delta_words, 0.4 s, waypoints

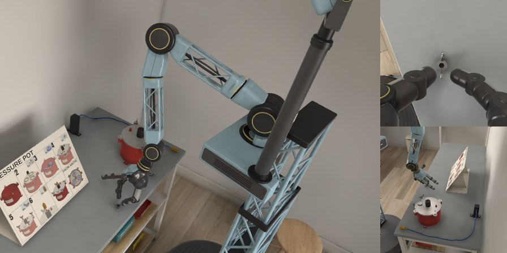R -3 1302 1186, -34 92 -21, -67 -7 74, 18, tips 0 -22 176, 30 125 157, 0 19 178, -30 125 157. Camera 1355, 13 58 80, 97 -23 0

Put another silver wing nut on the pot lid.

R right 6 down 10 away 1 cw 4t500500500i500501500m500500500r500501500
